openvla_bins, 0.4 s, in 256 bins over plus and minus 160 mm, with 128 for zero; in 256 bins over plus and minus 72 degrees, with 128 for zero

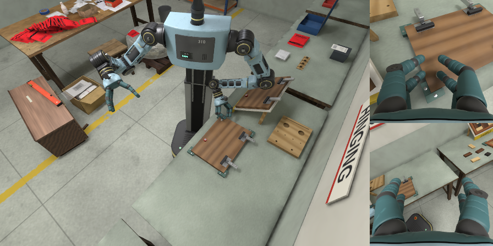R -275 -97 882, 51 86 0, -86 50 -7, 112, tips 19 -66 131, 19 66 131, -19 66 131, -19 -66 131. L 267 -44 1266, 36 93 11, -89 38 -24, 24, tips 19 20 131, 19 -20 131, -19 -20 131, -19 19 130. Base. Camera 1067, -3 -58 -81

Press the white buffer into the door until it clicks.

128 128 128 128 128 128 255 128 128 128 128 128 128 128 128 128 128 128 128 128 130 132 128 128 128 54 128 128 128 128 128 128 128 128 128 128 128 128 128 128 128
